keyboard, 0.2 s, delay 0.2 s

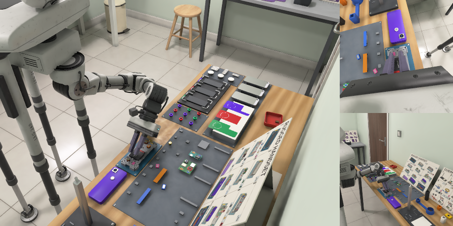R -106 812 728, -35 71 -61, -86 0 50, 14. Base. Camera 870, 2 65 76, 100 -3 0

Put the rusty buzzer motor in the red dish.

> a3 f3 s1
